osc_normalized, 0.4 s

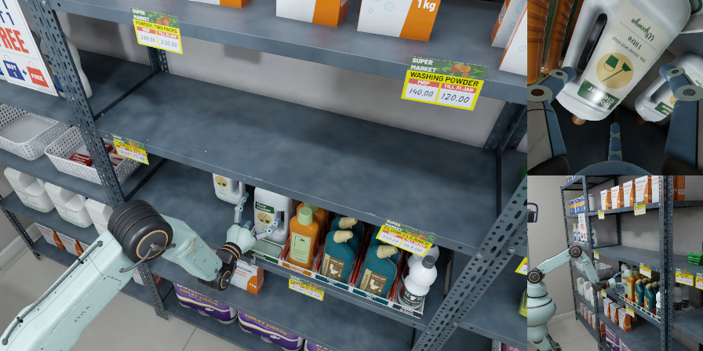R 682 -204 138, 100 -5 0, 5 100 -4, 131, tips 0 -68 146, 66 38 147, -66 38 147. Base. Camera -35 -556 1071, 66 30 -69, 42 -91 0

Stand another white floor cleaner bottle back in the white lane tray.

[-0.199, 0.008, 0.013, 0.000, 0.000, 0.000, -0.85, 0.000, 0.000, 0.000, 0.000, 0.000, 0.000, 0.000, 0.000, 0.000, 0.000, 0.000, 0.000]
